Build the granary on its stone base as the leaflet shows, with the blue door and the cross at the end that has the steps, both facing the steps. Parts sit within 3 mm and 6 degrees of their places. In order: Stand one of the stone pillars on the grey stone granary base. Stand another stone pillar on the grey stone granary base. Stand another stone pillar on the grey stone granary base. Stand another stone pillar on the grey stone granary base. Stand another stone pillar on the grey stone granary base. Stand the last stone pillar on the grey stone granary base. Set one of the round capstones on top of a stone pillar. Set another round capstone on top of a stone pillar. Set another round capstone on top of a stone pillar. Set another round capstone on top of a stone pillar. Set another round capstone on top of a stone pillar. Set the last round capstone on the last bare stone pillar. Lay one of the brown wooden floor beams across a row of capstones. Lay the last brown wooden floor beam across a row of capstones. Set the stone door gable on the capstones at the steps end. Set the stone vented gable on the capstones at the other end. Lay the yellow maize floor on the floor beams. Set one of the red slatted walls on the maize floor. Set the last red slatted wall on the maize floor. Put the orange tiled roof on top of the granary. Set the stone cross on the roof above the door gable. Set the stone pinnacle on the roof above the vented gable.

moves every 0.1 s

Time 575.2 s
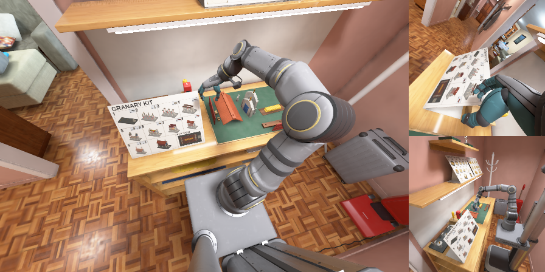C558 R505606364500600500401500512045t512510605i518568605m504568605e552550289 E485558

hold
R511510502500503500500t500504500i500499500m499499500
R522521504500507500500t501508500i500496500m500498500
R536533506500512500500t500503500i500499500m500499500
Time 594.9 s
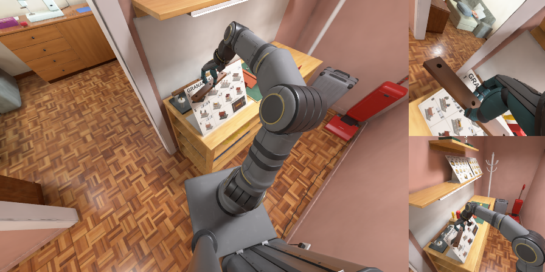C558 R506598380510599494419512557027t513520605i517560605m503560606e541548294 E485558

B501505495
B503511487
B506520477
B508527468
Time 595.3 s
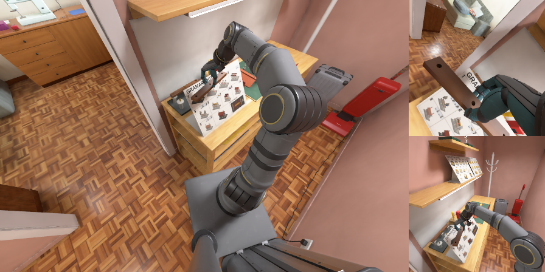C558 R505598380510599494419512557027t513520605i517560605m503560606e541548294 E485558

B510534459
B512541451
B514547444
Rt499515496 B516552438
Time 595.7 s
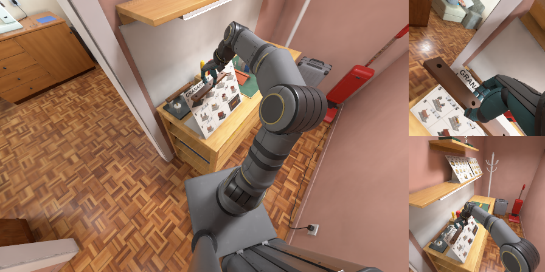C558 R505598380510599494419512557027t513520605i517560605m503560606e540548294 E485558

B519557432
B520562426
B521565421
B522567418
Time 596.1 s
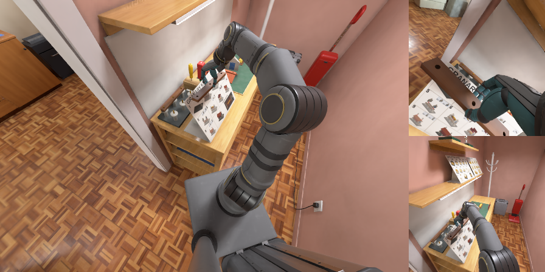C558 R505598380510599494419512557027t511520605i517559605m503560606e543548294 E485558

B524569416
B524571415
B524571415
Rt502515496 B524571415
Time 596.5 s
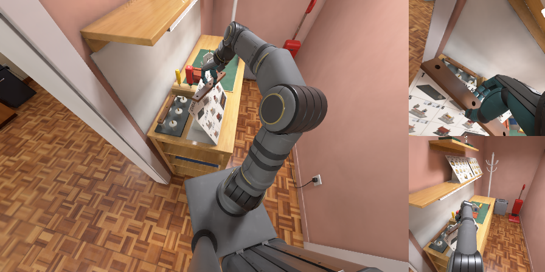C558 R505598380510599494419512557027t511520605i517559605m503560606e543548294 E485558

B523569417
B522567419
B521564423
B520560428
